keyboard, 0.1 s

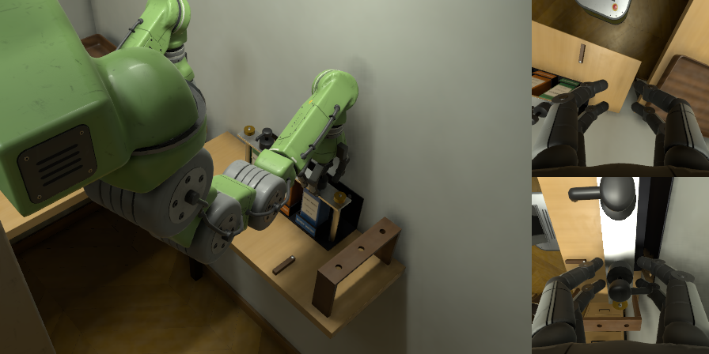R 168 930 927, 0 100 0, 72 0 70, 47, tips 19 -31 146, 18 32 146, -18 31 146, -18 -31 146. L -171 861 1074, 0 100 0, -88 0 48, 36, tips 19 26 146, 18 -25 147, -18 -25 147, -18 25 146. Base. Camera 1089, 3 71 71, 100 -5 0

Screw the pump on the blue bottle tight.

R> d1 r2 w2 q3 x1
